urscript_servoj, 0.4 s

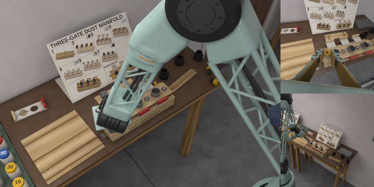R joints -34 32 130 -97 31 149, 694 240 148, 56 -24 -79, -39 -92 0, 28. Torso joints 153. Camera 69 573 1117, 50 -40 -77, -61 -79 1
servoj([-0.5939, 0.5571, 2.2633, -1.6906, 0.5407, 2.5999])
rq_move(214)
set_torso([0.153])

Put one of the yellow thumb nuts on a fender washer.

servoj([-0.5834, 0.5587, 2.2580, -1.6718, 0.5169, 2.5736])
rq_move(228)
